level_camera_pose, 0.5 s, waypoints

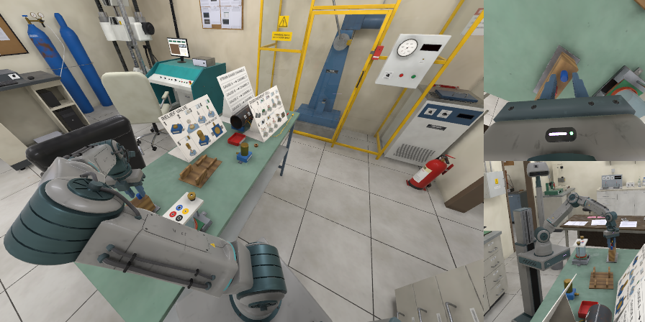R -431 543 408, 0 100 2, 99 -1 14, 31. Base. Camera 1529, 0 66 75, 100 0 0
R392636352500600502599499514031 B500500500

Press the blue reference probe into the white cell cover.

R392638352500600501599500515031
